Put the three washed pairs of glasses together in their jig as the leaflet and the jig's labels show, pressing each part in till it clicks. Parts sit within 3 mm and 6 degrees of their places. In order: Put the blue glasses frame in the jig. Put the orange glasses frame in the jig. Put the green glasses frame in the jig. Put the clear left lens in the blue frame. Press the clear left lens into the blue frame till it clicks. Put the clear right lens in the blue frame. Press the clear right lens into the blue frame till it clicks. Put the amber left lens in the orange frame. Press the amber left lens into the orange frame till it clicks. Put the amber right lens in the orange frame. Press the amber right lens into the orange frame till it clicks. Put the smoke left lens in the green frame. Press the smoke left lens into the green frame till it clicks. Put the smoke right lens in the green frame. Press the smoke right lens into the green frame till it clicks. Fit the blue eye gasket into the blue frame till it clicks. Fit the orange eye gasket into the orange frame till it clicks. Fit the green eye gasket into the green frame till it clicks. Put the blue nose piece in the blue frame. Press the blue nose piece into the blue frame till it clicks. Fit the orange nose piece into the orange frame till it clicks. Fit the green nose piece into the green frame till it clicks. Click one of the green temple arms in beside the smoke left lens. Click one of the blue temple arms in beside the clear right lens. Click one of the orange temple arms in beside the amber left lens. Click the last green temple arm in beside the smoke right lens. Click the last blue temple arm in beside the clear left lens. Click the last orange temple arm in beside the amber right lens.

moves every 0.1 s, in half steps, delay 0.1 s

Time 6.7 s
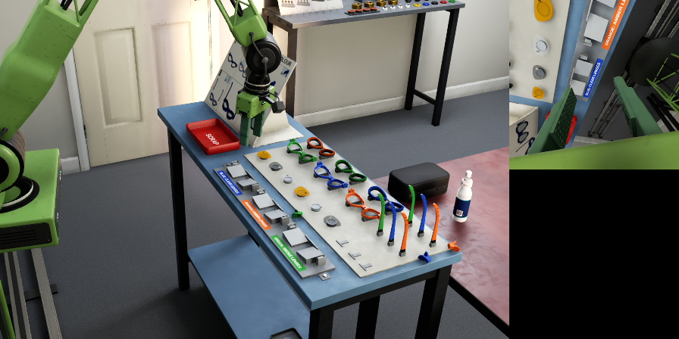C529 R501675598489599506444499417056e448518575

R589548546504530501500
R589550546504530501500
R589552546504528501500
R587552547504526501500
R587550547504526501500
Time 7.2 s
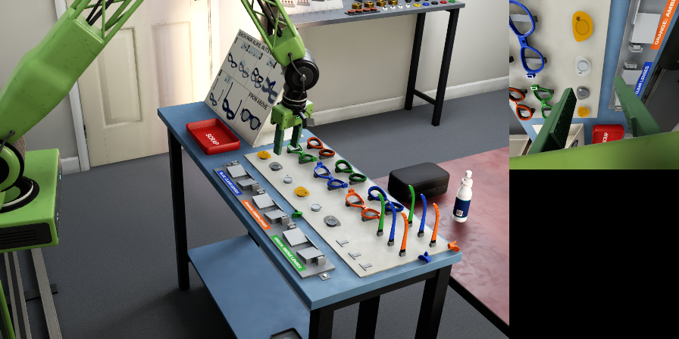C529 R525689610489599512424499436056e467536582

R587550547504524501500
R578548541502522500500
R566544533502520500500
R547532526504518499500
R530526515504514499500
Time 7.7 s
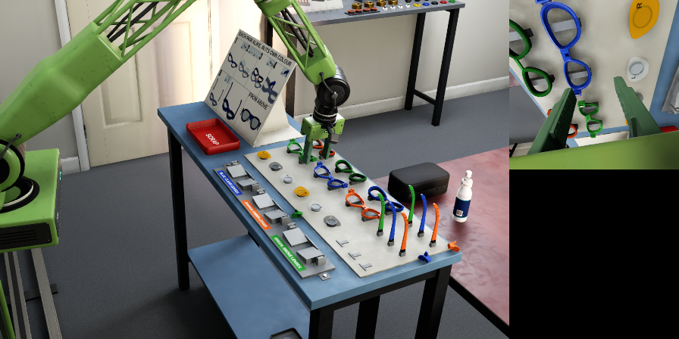C529 R546702621490598516412499453056e481553588

R514518507502508500500
R505516503
R500512500
R498506500
R500502500
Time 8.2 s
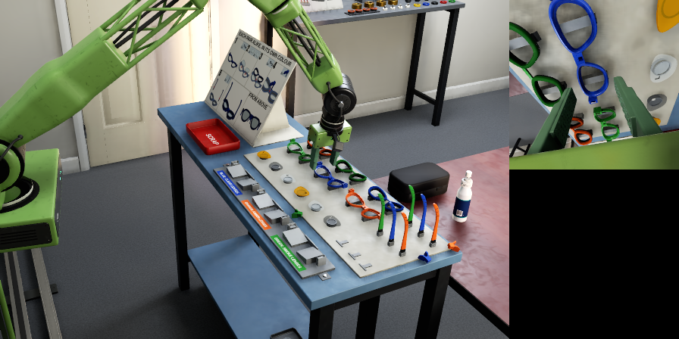C529 R548707623491598518409500458056e483556588

hold
hold
R500500500
R500504500
R497514505
R496526507
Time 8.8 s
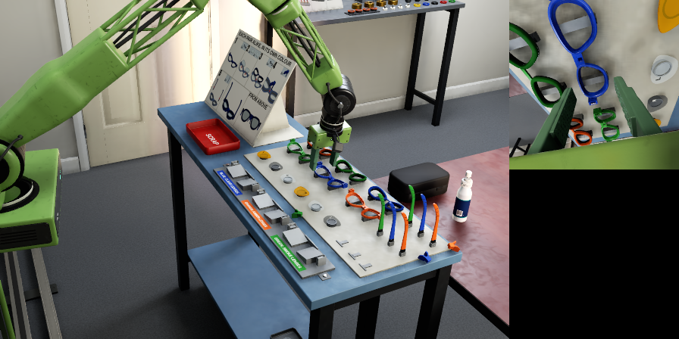C529 R549708623492598518409500458056e483557589

R498526507
R499518504
R499508502
hold
hold
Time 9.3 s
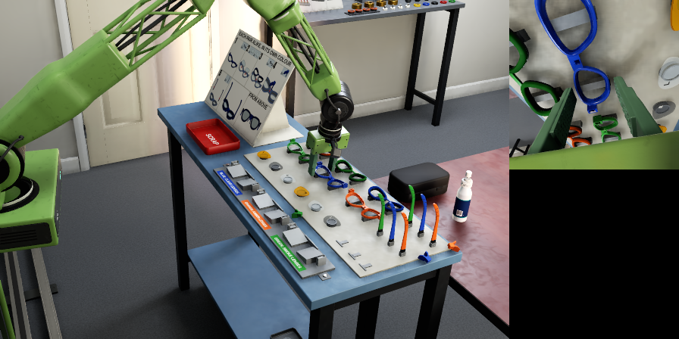C529 R548712624491598518409500458056e485560590

R500500500500500500481
hold
hold
hold
hold
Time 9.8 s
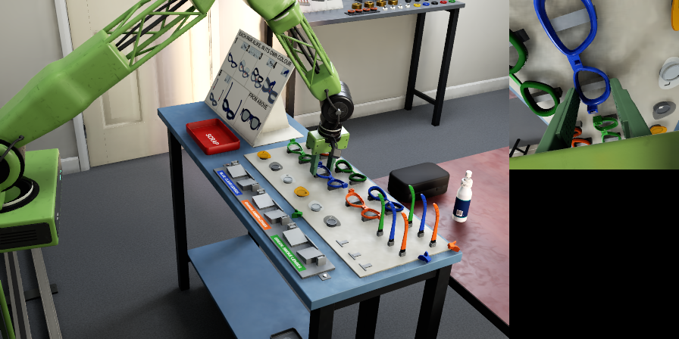C529 R548712624491598518409500458044e485560590

hold
R500500500500500500490
hold
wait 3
R498486499
R492470500
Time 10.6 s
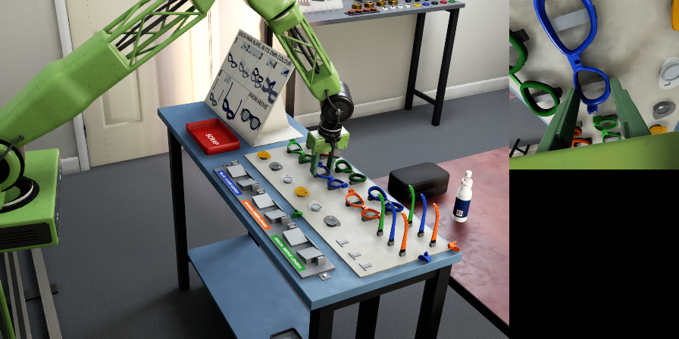C529 R548712624491598518409500458044e484559590

R467464500
R443470502
R420474503
R406480502
R398488502
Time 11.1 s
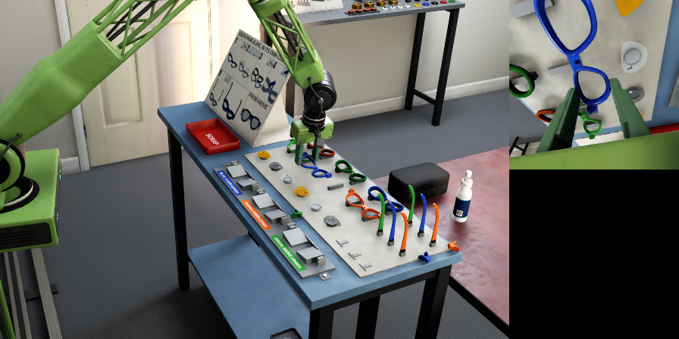C529 R534704624492598518409500458044e477549590

R398492502
R398496502
R398496502
R398500502
R400504502
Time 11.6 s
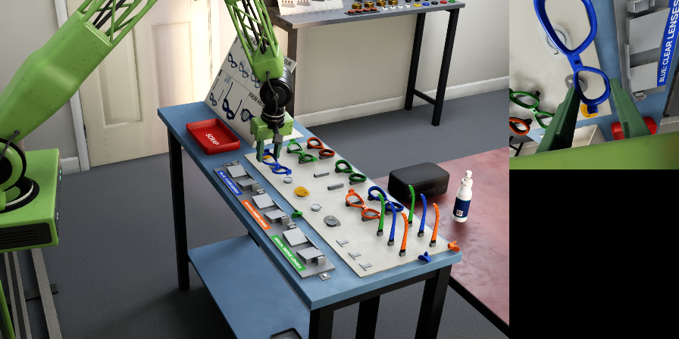C529 R503703625492598518409500458044e463536594

R412508503
R428510501
R451514500500502502500
R469518501
R486520501500500500500
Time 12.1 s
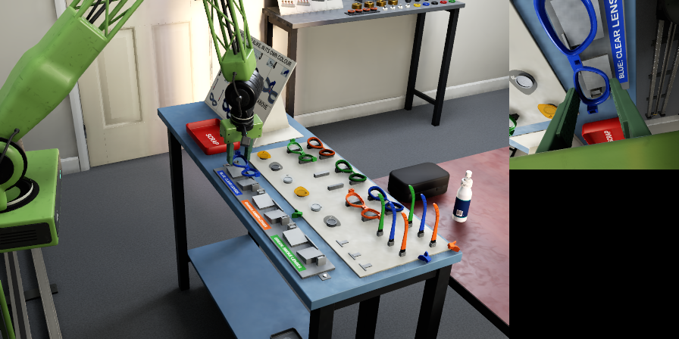C529 R486706626492598518409500459044e458534598

R496518499
R500512500
R500506500
hold
hold
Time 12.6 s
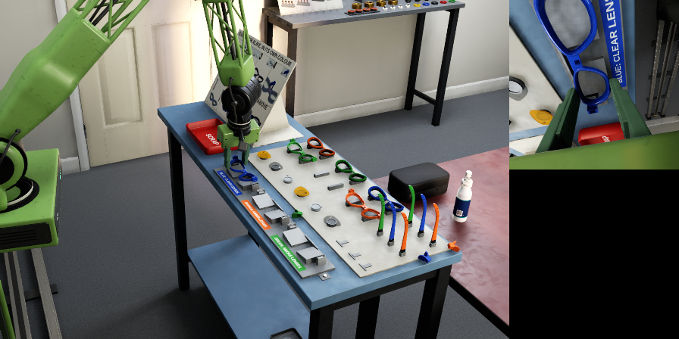C529 R485709625492598518409500458044e460536599

R502502500
R502504500
R502506500
R500508500
R500510500
R500512500
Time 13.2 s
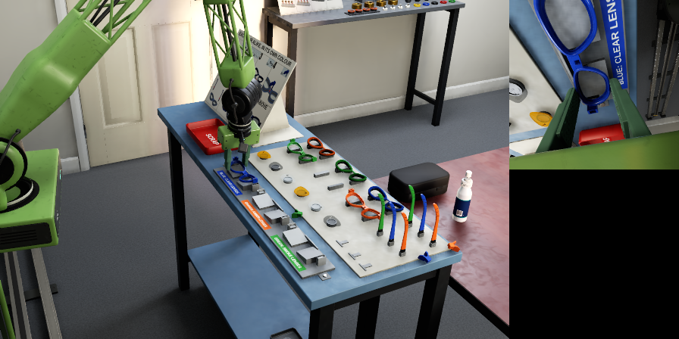C529 R486710625492598518409500458044e461537600

R500510498
hold
R500502500
hold
hold
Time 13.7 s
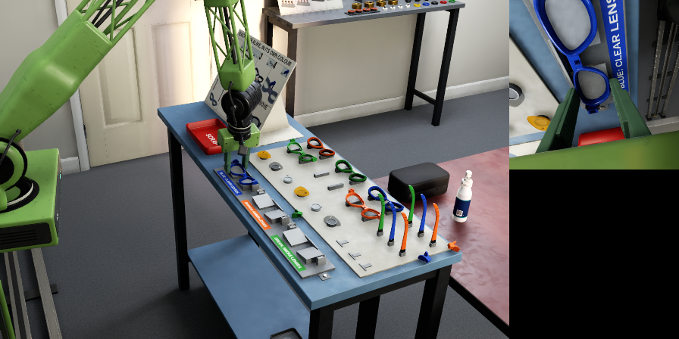C529 R486712625492598518409500458044e462538600

R500500500
hold
hold
hold
R500500500500500500514
R500500500500500500509
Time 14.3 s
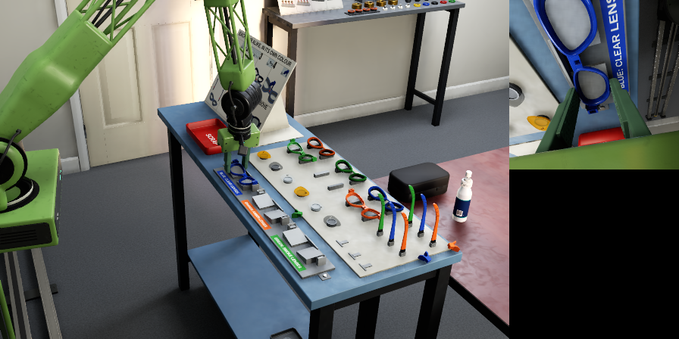C529 R486712625492598518409500458044e462538600

hold
hold
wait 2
R504486499
R513474495
R535470483
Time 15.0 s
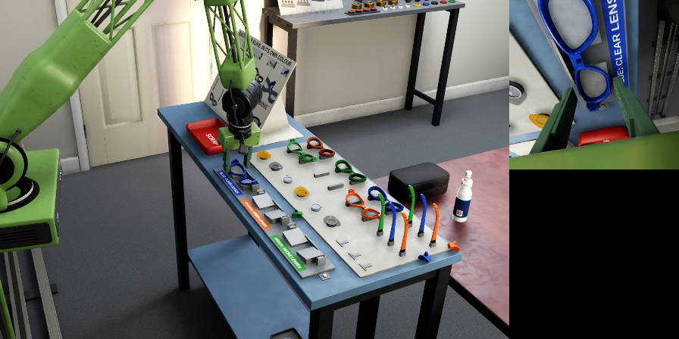C529 R487709625492598518409500458053e461536598

R557476472500500500505
R577480461
R590482455
R595486452500500500497
R595490452
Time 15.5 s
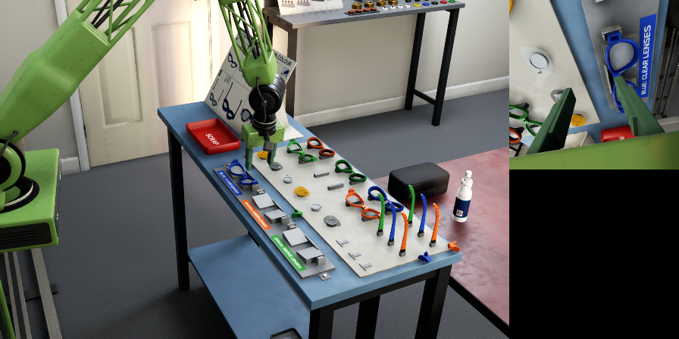C529 R508703614492598518409500458057e466537586

R593492453
R595494452
R595494452
R595496452
R595498452
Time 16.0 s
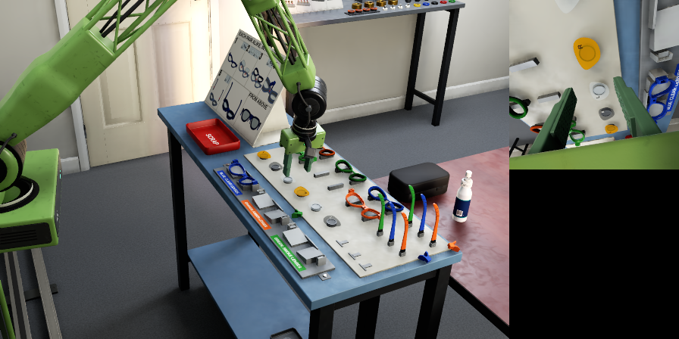C529 R534702601492598518409500458055e476543575

R595498452
R593500453
R593502453
R583506459
R570510465
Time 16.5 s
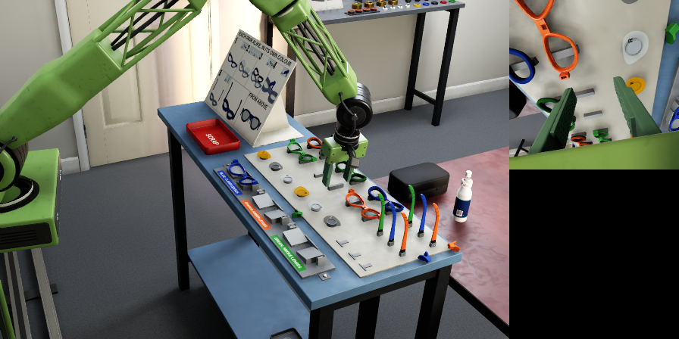C529 R559702588492598518409500458055e487554565

R548514476
R531516484
R513516495
R504518499
R500512502
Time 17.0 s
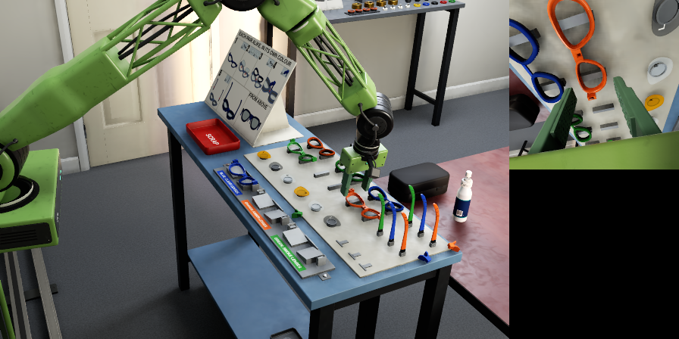C529 R566706585492598518409500458055e492561563

R500508500
R500504500
hold
hold
R500514502
R499526504500498500500
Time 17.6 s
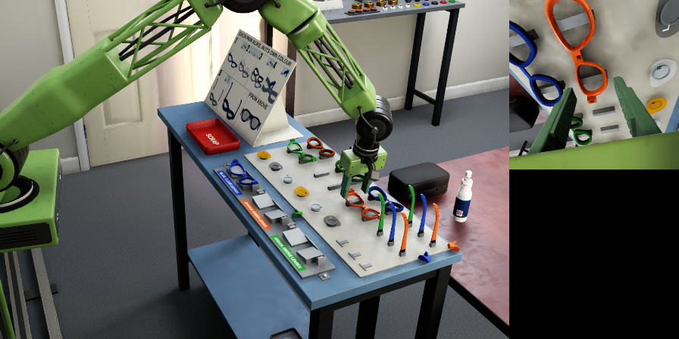C529 R566707585492598518409500458055e492561563

R499528506
R499518504
hold
R500502500
R500500500500500500482
